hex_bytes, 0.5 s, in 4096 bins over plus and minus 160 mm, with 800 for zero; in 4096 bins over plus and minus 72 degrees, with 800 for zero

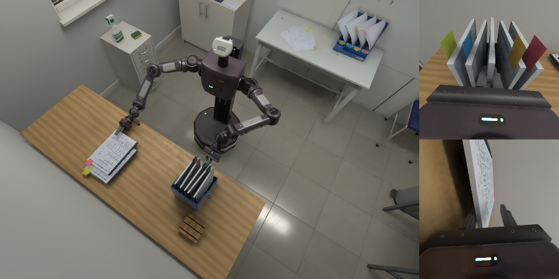R -629 1422 740, -46 13 -88, -6 -99 -12, 50. L 6 1224 421, -51 37 -78, -83 3 56, 9. Base. Camera 2256, 3 89 45, 100 -3 0

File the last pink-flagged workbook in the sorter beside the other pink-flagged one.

8008008008008008008B97BA7DE81D7E27F6802FFF800800800
